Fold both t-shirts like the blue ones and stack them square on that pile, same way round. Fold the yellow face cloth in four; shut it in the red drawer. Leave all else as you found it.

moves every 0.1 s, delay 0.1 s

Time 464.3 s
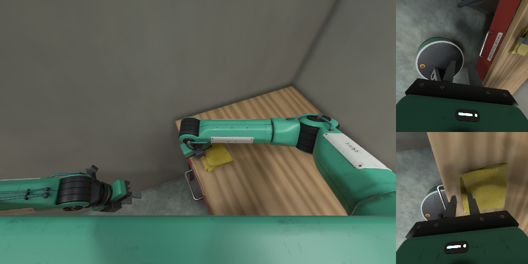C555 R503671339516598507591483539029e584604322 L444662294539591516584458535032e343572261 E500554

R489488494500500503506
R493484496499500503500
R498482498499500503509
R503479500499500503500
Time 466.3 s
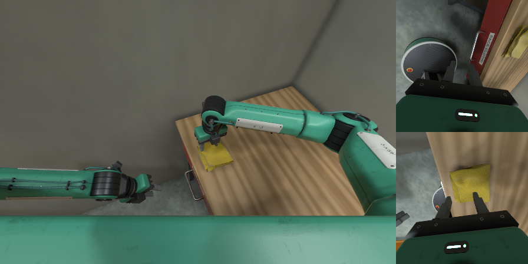C555 R513655343497600499592504539056e603598319 L461671303544588519581452535032e352585277 E500554

R521504507498500504500 L528522514501501497500
R522507506498500504500 L529525514501501497500
R522510507498500504500 L529527514502500497500
R521512507498500504500 L529529513502500498500
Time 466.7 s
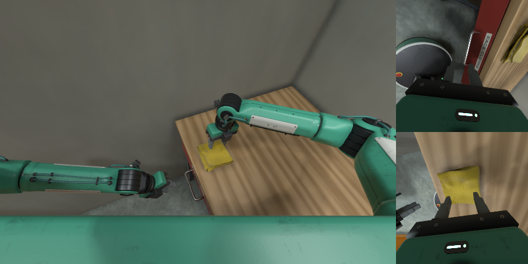C555 R523658346490599495591511539056e612597314 L474682310547586519579449533032e363596287 E500554

R518511506498500504500 L526527512501501498500
R515511504499500503500 L521523510501501498500
R511508502500500502500 L514517506
R506504501 L508510503
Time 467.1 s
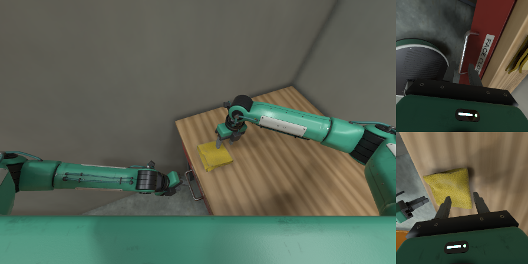C555 R530663349484599493590517539056e619599308 L485694316550584520578446532032e374608293 E500554

R503501500500500501500 L504504501
hold
hold
hold
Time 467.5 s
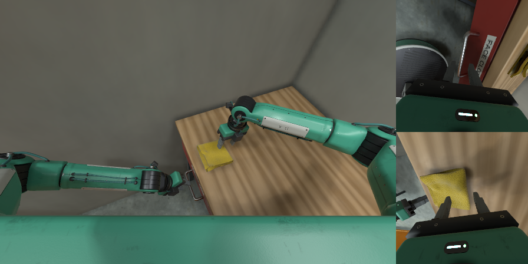C555 R531664349484598493590518539056e620599308 L486695316550584520578446532032e376609293 E500554

hold
hold
R499499500 L499499499
hold
R499499499
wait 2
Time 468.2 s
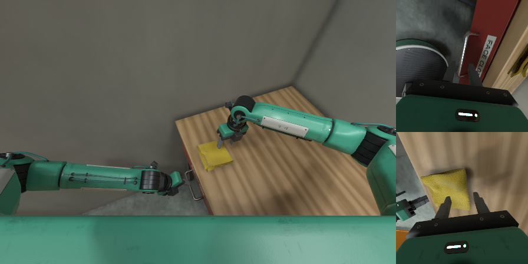C555 R531664349484598493590518539056e620599308 L486695316550584520578446532032e376609293 E500554

L500500499
L501502500
L502503500
L503504500
L503504500
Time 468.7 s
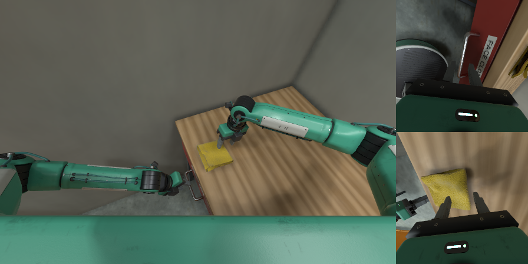C555 R531664349484598493590518539056e620599308 L486697317550584520578446532032e377610293 E500554

L503504501
L503504501
L503504500
L503504500
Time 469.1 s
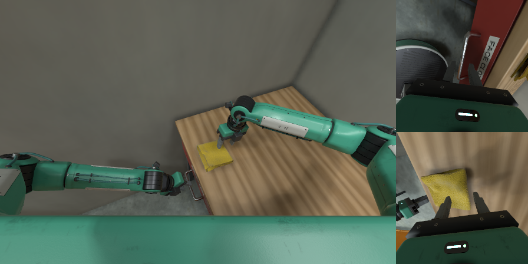C555 R531664349484598493590518539056e620599308 L487698317550584520578446532032e378611294 E500554

L503503500
L503503500
L503504501
L502504501
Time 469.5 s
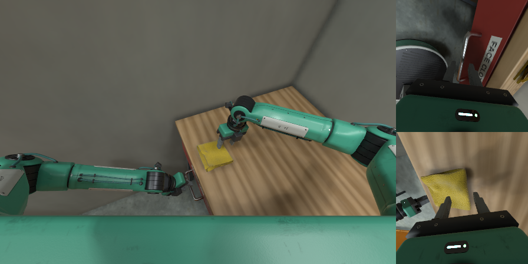C555 R531664349484598493590518539056e620599308 L489701318550584520578446532032e380613294 E500554

L502504500
L503504500501500499500
L504504500
L503504500500500500500
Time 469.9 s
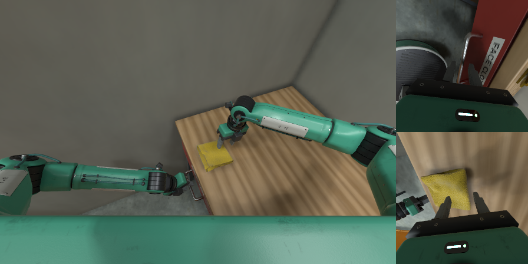C555 R531664349484598493590518539056e620599308 L490703318551584521578445531032e381614294 E500554

L503504501
L503504501
L502504500
L502504500
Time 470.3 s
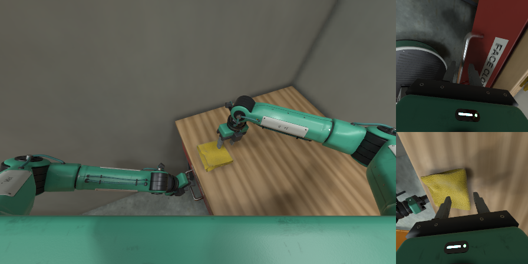C555 R531664349484598493590518539056e620599308 L491705319551584521578445531032e383616294 E500554

L502503500
hold
L501499499
hold
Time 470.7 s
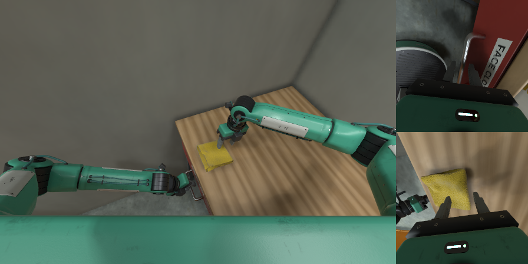C555 R531664349484598493590518539056e620599308 L492706319550584521578445531032e384616294 E500554

hold
L500500499500500500481
hold
hold
hold
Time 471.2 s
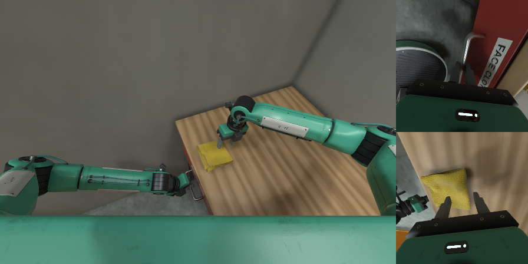C555 R531664349484598493590518539056e620599308 L492706319550584521578446531013e384616294 E500554

L500499499500500500487
hold
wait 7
L498499499
L496499498
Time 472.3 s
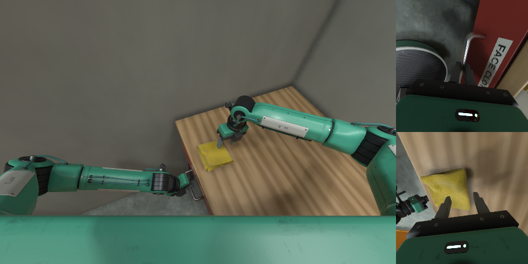C555 R531664349484598493590518539056e620599308 L492706319550584520578446531012e384616294 E500554

L493499497
L490499496
L487499494
L484499493
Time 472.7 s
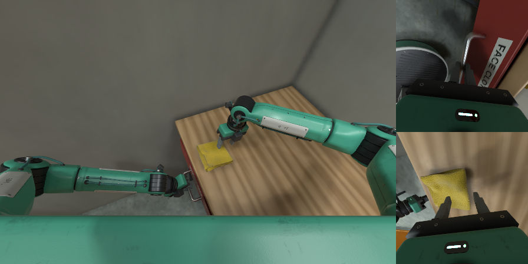C555 R531664349484598493590518539056e620599308 L488706317551584520578445531012e381615293 E500554

L481499492
L478499491
L476499490
L475499490
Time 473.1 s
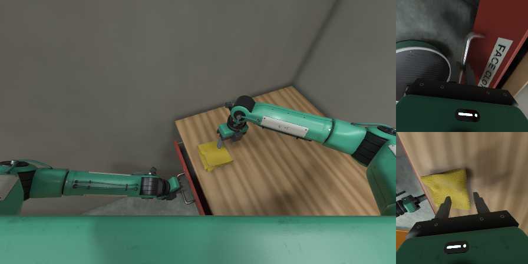C555 R531664349484598493590518539056e620599308 L480706314551584520578445531012e374612288 E500554

L475499490
L476499490
L476499490
L476499490
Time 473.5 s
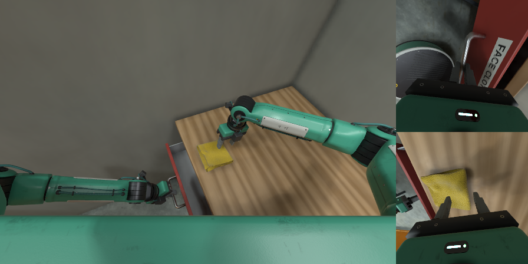C555 R531664349484598493590518539056e620599308 L470706310551584520578445531012e367608282 E500554

L475499490
L475499490
L476499490
L476500490
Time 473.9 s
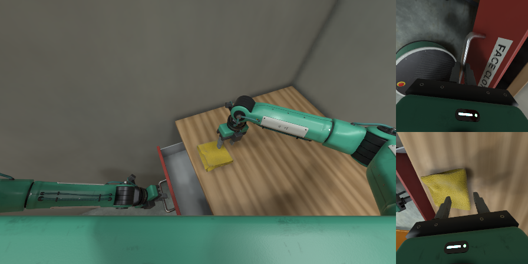C555 R531664349484598493590518539056e620599308 L460706306551584520577445531012e362605278 E500554

L476500490
L476500490
L477500491
L480500492
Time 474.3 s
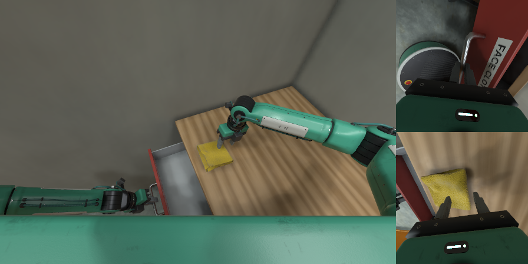C555 R531664349484598493590518539056e620599308 L450706302551583520577445531012e356600273 E500554

L483500493
L486500494
L489500495
L491500496
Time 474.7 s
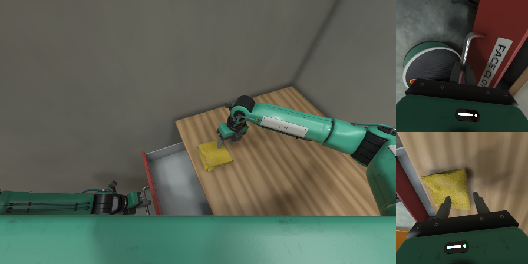C555 R531664349484598493590518539056e620599308 L443706299551583520577445531012e352595268 E500554

L493500497
hold
hold
hold
R500503499
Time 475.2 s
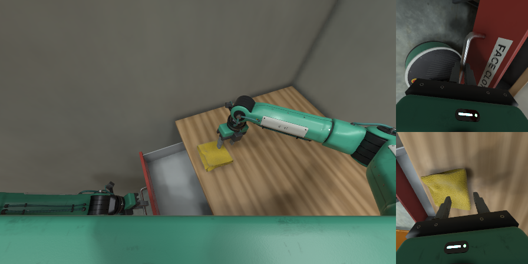C555 R531664349484598493590518539056e620599308 L441706298551584520577445531012e352594268 E500554

R500506499
R500510498
R499514498500500500497
R499515498
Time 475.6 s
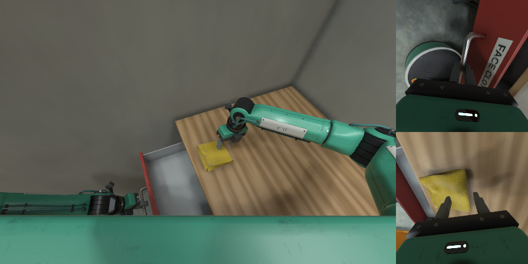C555 R531667349484598493590518539056e619600308 L441706298551584520578445531012e352594267 E500554

R500514498
R500512498
R499508499
R500503499 L500500500
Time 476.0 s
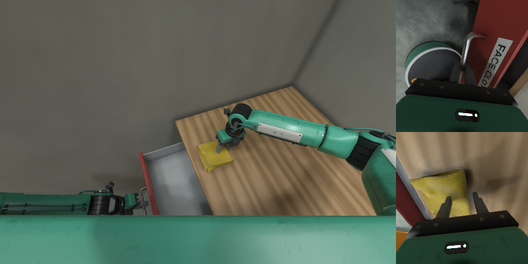C555 R530674349484598493590518539052e618603307 L441706298551584520578445531012e352594268 E500554

hold
hold
R500499500
hold
R500501499500501499500
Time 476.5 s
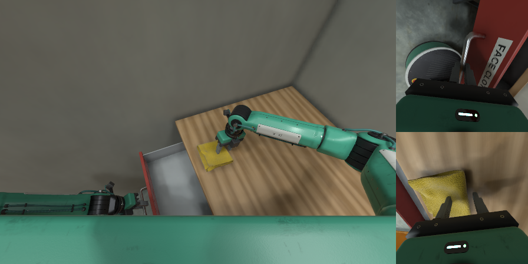C555 R530674349484598493590518539052e618603307 L441706298551584520578445531012e352594268 E500554

R500502499
R500503499
R500503499
R500502499
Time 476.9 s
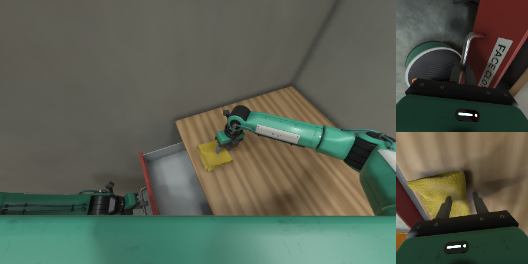C555 R530675349485599493591517538052e617604307 L441706298551584520578445531012e352594268 E500554

R499502499500500500497
R499502498500500501500
R498502498500500501493
R498501498499500501500
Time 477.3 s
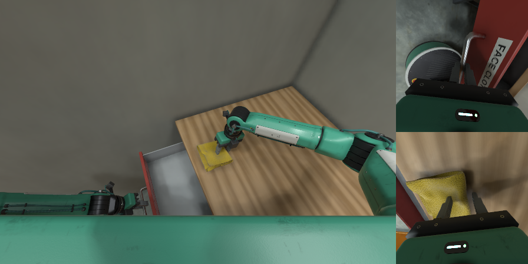C555 R529676349483598493591518538045e617604307 L441706299551584520578445531012e352594268 E500554

R498501498499500502496
R498502498
R499502498499500502497
R498502498499500502500
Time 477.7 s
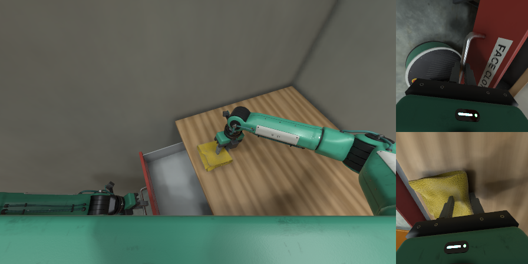C555 R528676348481598492590521538037e617605306 L441706299551584520578445531012e352594268 E500554

R498502498499500502496
R498502497499500502500
R498502498499500502495
R498502498499500503500
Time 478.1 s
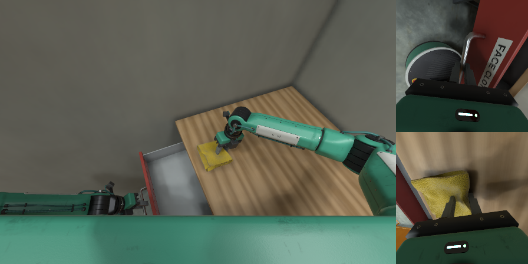C555 R527676348477597490589525538029e617605306 L441706299551584520578445531012e352594268 E500554

R498502498499500503495
R498502497499500503500
R498502497498500503495
R498502497498500504500
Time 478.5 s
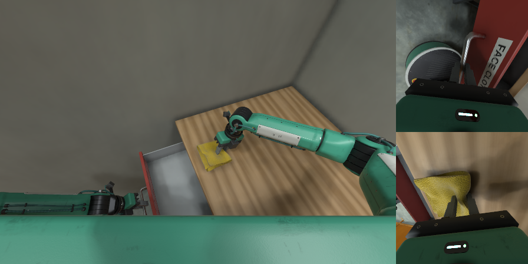C555 R527676348473596489588529538025e618606305 L441706299551584520578445531012e352594268 E500554

R498502497498500505494
R498502497498500506500
R498502498497500505491
R498502498498500503491
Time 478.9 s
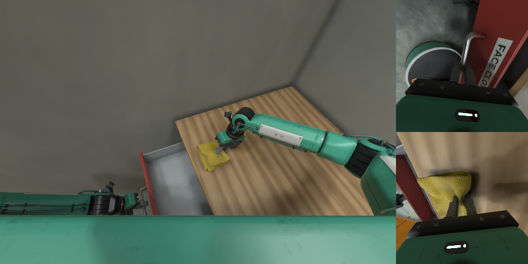C555 R526676347466593485585537536013e619607303 L441706299551584520578445531012e352594268 E500554

R499503498500500501494
R500503498500500500494
R500503499500500500495
R500503499500500500495
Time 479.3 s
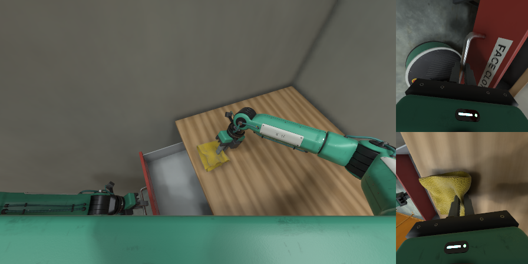C555 R525676347464592484585540536010e619607303 L441706299551584520578445531012e352594268 E500554

R500503499500500500495
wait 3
R500502499
R500500498
R500498498501500499500
R499495499
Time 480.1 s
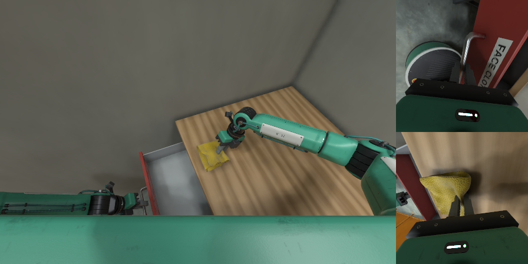C555 R525675347464592484585539536010e619607303 L441706299551584520578445531012e352594268 E500554

R499492498501500499500
R498489498501500498500
R498487498
R497485497501500498500
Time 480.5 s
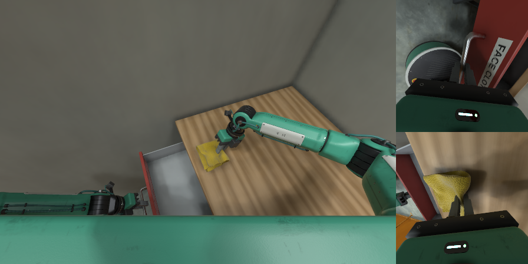C555 R525672346466593486585537536010e619606304 L441706299551584520578445531012e352594268 E500554

R496483497501500497500
R496481497502499497500
R495479496502498496500
R494478495502499495500
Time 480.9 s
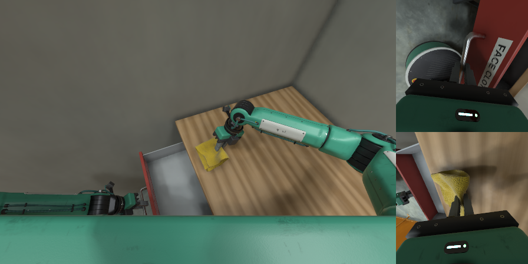C555 R523665346470594487587533538010e619603306 L441706298551584520578445531012e352594268 E500554

R492478495502499496500
R492479494502499496500
R492479494502498495500
R492482493503497495500
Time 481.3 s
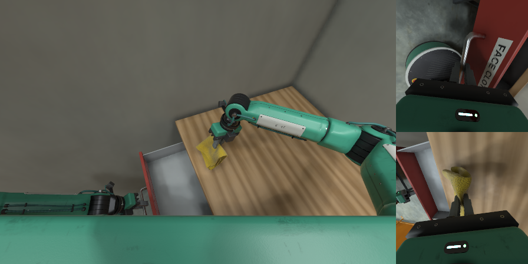C555 R519655343477597490588525540010e616598311 L441706298551584520578445531012e352594268 E500554

R491484492503495496500
R492486490503490497500
R492487489503486497500
R492488486503485497500
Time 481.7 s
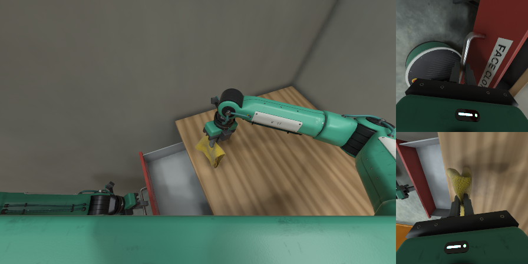C555 R515648340484598493584518551010e612595316 L441706298551584520578445531012e352594268 E500554

R492487484503486498500
R492488482503485498500
R492490480503485497500
R492492480503485497500
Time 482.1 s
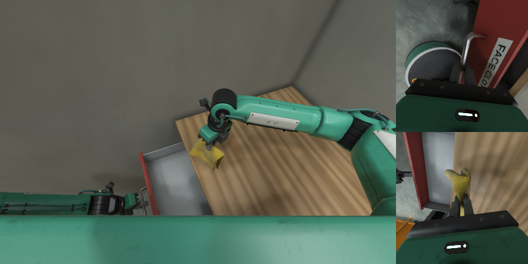C555 R512643334488599494573513567010e609593318 L441706298551584520578445531012e352594268 E500554

R492493480503485498500
R492495480503485498500
R490497481503485498500
R489499480502484498500
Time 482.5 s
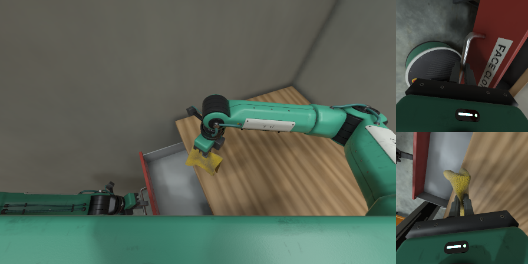C555 R508641324493600497554506584009e602592322 L441706299551584520578445531012e352594268 E500554

R489500479501482499500
R488500478501482499500
R487501477501482499500
R486501477501482499500
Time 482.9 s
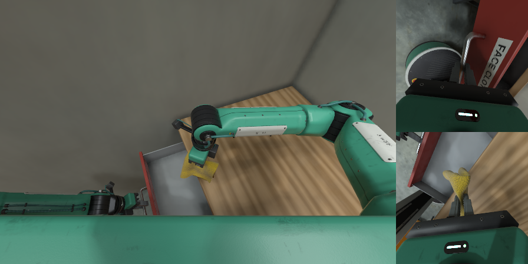C555 R502641315497600498530503595009e595592325 L441706298551584520578445531012e352594268 E500554

R486501477501483499500
R487501477501482499500
R488502478501482499500
R489502481501482499500
